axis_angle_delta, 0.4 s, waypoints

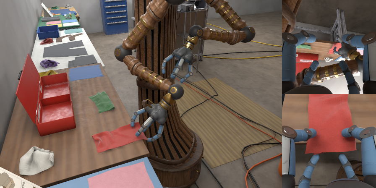R 28 -554 853, -48 -51 -72, -16 85 -50, 96, tips 0 -57 179, 58 0 179, 0 58 179, -57 0 179. L 83 -223 1049, -27 -51 -82, 90 17 -41, 100, tips 0 60 179, 60 0 179, 0 -59 179, -60 0 179. Base. Camera 443 -1317 1599, -41 76 -51, 89 45 -3

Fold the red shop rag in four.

right position: -2.1 -1.7 0.0; gripper: 9.5; thumb: 0.0 0.0 0.0; index: -0.1 0.0 0.0; middle: 0.0 -0.1 0.0; ring: 0.0 0.0 0.0
left position: 0.0 0.0 0.0; gripper: 10.0; thumb: 0.0 0.0 0.0; index: 0.0 0.0 0.0; middle: 0.0 0.0 0.0; ring: 0.0 0.0 0.0
base: 0.0 0.0 0.0
